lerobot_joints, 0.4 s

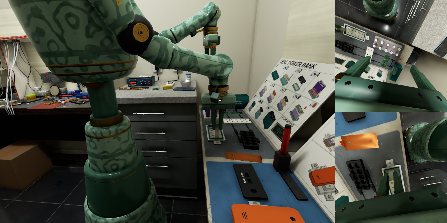R joints 25 -10 -25 48 156 88 99, 420 -58 62, 1 1 -100, -99 15 -1, 13. L joints 27 -6 7 91 58 -157 60, 457 241 268, 0 0 -100, 0 100 0, 110. Torso joints 560. Base. Camera 250 -648 338, -1 94 -33, 100 -1 -6
{"right_j1.pos": 25.3, "right_j2.pos": -9.7, "right_j3.pos": -25.0, "right_j4.pos": 48.3, "right_j5.pos": 156.4, "right_j6.pos": 88.0, "right_j7.pos": 98.7, "right_grip.pos": 12, "left_j1.pos": 26.7, "left_j2.pos": -6.3, "left_j3.pos": 6.7, "left_j4.pos": 91.1, "left_j5.pos": 58.4, "left_j6.pos": -157.1, "left_j7.pos": 60.5, "left_grip.pos": 100, "t1.pos": 560.5, "forward.pos": 0.0, "left.pos": 0.0, "turn_left.pos": 0.0}

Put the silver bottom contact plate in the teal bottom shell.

{"right_j1.pos": 25.1, "right_j2.pos": -9.7, "right_j3.pos": -24.8, "right_j4.pos": 48.5, "right_j5.pos": 156.3, "right_j6.pos": 88.2, "right_j7.pos": 98.5, "right_grip.pos": 24, "left_j1.pos": 26.7, "left_j2.pos": -6.3, "left_j3.pos": 6.7, "left_j4.pos": 91.2, "left_j5.pos": 58.4, "left_j6.pos": -157.2, "left_j7.pos": 60.5, "left_grip.pos": 100, "t1.pos": 560.1, "forward.pos": 0.2, "left.pos": 0.1, "turn_left.pos": 0.0}
